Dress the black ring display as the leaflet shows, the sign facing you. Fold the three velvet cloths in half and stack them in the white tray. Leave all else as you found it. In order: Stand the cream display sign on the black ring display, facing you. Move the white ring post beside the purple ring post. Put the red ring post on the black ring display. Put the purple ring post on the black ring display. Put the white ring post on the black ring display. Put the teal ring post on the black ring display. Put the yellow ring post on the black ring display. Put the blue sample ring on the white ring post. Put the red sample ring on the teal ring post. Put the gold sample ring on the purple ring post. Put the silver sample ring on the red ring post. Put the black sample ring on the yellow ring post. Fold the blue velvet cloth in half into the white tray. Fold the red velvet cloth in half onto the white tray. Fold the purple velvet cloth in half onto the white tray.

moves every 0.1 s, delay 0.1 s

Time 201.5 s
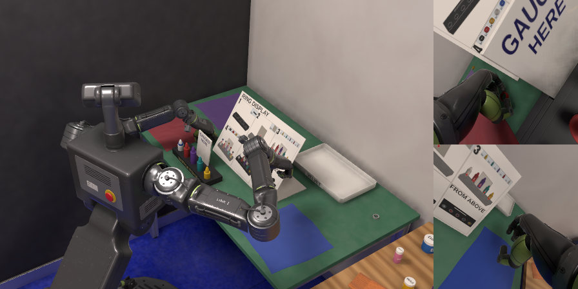C536 R556787594508600494585496553017t517525606i517569607m506543574r490540566l479540559e534751507 L488827709500599512401502486008t518470606i518438608m506456568r490459561l479460555e394793678

L499508499
L499507500
L499506500
L499504500
hold
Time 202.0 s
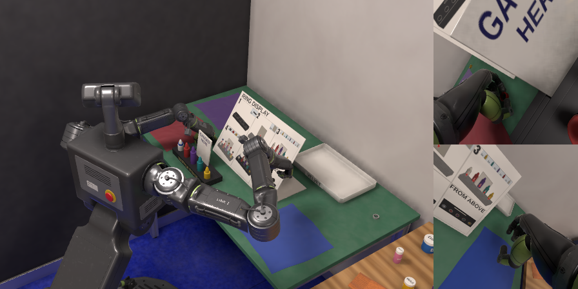C536 R556787594508600494585496553017t517525606i517569607m506543574r490540566l479540559e534751507 L488831709500599512401502486008t518470606i518438608m506456568r490459561l479460555e394795677

hold
hold
Li501502500
Lt500500501i500501500
Lt500502501i500498500
Lt500505500i499495500
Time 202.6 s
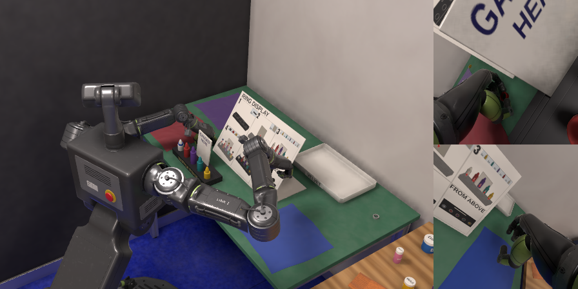C536 R556787594508600494585496553017t517525606i517569607m506543574r490540566l479540559e534751507 L488832709500599512401502486008t517470606i518438608m506456568r490459561l479460555e394795677

Lt499507499i499491500m500500502r500500501l500500501
Lt499504499i499494499m500500504r500500502l500501502
Lm500500505r500501503l500501503
Li500499500r500501503
Lm500500502l500500502
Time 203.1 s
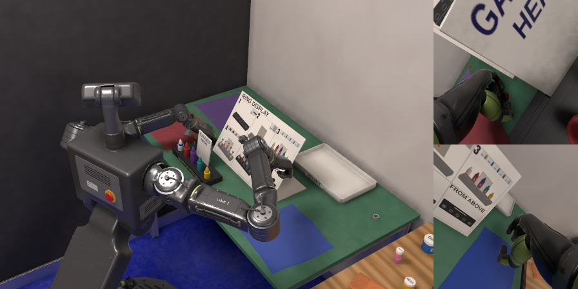C536 R556787594508600494585496553017t517525606i517569607m506543574r490540566l479540559e534751507 L488832709500599512401502486019t517477606i517430607m506457572r490459563l479461557e394795677

Lr500500502l500500502
Lm500500501
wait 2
L498499500
L498499502
L497499503
L497499504
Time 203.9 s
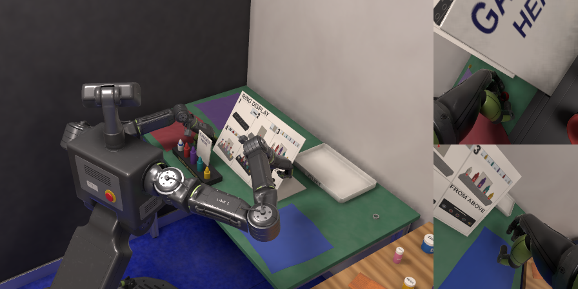C536 R556787594508600494585496553017t517525606i517569607m506543574r490540566l479540559e534751507 L488832709500599512401502486019t516477606i517429608m506457574r490460566l478461559e394795677

L498500503
hold
L499501500
hold
L498501500
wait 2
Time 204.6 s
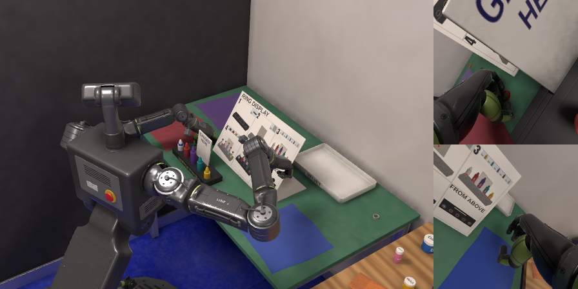C536 R556787594508600494585496553017t517525606i517569607m506543574r490540566l479540559e534751507 L488832711500599513401502486019t516477606i517430607m506457574r490460566l478461559e394795677

Lt501495501i500504501
hold
L498500500t501496500i501505500
Li500505500
Lt500499500i500505500
Lt500503500i500501500
